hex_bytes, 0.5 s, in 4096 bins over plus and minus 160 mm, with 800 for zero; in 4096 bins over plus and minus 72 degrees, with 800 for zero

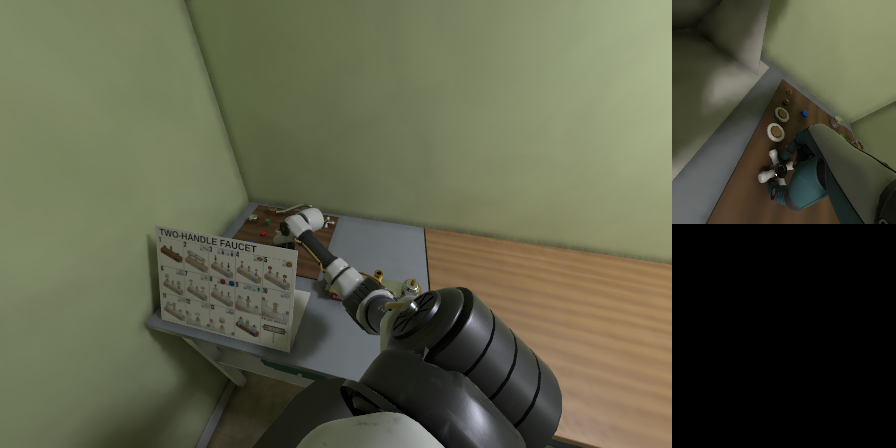R -187 661 549, 0 100 0, -94 0 33, 23, tips 15 21 125, 15 73 125, 6 44 74, -10 40 66, -21 39 60. Base. Head -48 42. Camera 689, 0 67 74, 100 0 0

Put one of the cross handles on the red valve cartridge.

7FD802829800800800EB97FA85780180178F7FD800800800800800800800800800800800800800800
